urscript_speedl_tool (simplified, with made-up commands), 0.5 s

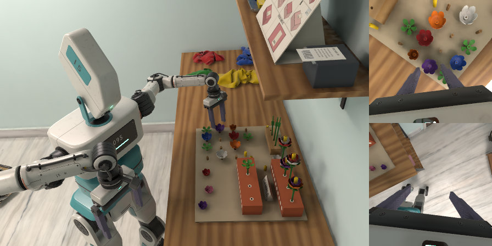R -250 824 608, 0 100 0, -59 0 -81, 128. L 101 1087 1388, 10 99 -10, -74 1 -68, 68. Base. Camera 1164, -5 61 79, 100 8 0

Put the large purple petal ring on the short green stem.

right: speedl(in_tool([0.000, 0.000, 0.000, 0.00, 0.00, 0.00]), a=5)
right: rq_move(0)
left: speedl(in_tool([0.002, -0.006, 0.041, 0.00, 0.00, 0.00]), a=5)
left: rq_move(119)
set_base([0.000, 0.000, 0.000])
